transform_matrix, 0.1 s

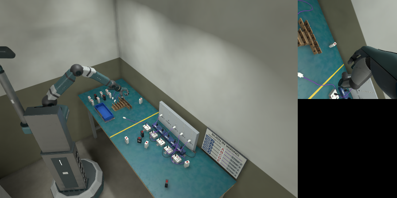R 329 -601 283, -22 -24 -95, 74 -67 0, 19, tips 17 23 106, 17 70 108, 6 43 74. Base. Camera -1280 -658 1617, 76 -8 -65, -9 -100 1
matrix: 0.635 0.741 -0.217 0.329 0.700 -0.671 -0.243 -0.601 -0.326 0.002 -0.945 0.283; gripper: 0.019; thumb: 0.017 0.023 0.106; index: 0.017 0.070 0.108; middle: 0.006 0.043 0.074
base: 0.000 0.000 0.000

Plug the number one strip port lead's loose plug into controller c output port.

matrix: 0.635 0.740 -0.220 0.329 0.699 -0.672 -0.243 -0.602 -0.328 0.000 -0.945 0.283
base: -0.027 -0.001 0.059
